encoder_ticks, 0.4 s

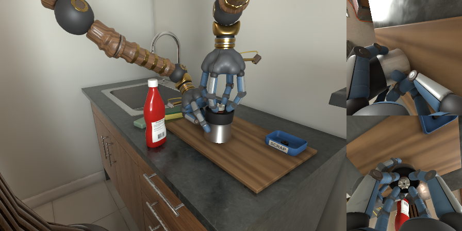R joints 52 64 -110 94 61 -74 -144, 636 -250 133, 0 0 -100, -97 -26 0, 43, tips 0 -31 179, 31 -1 179, 0 31 178, -31 0 178. L joints -45 36 63 40 19 -73 -66, 640 -217 21, -7 -78 -62, -67 50 -55, 13, tips 0 -37 113, 71 2 179, -2 -70 179, 22 0 131. Torso joints 623. Base. Camera 140 -651 365, 55 73 -40, 80 -61 -2
2635,2775,798,3113,2745,1204,406,43,0,-31,179,31,-1,179,0,31,178,-31,0,178,1532,2463,2761,2500,2263,1217,1298,13,0,-37,113,71,2,179,-2,-70,179,22,0,131,623,0,0,2048

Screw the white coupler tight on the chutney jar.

2640,2761,810,3110,2736,1193,477,13,0,-20,178,19,0,178,0,21,178,-21,0,178,1533,2464,2760,2498,2259,1219,1300,1,0,-34,122,52,-9,176,8,-51,176,27,0,118,623,0,0,2048
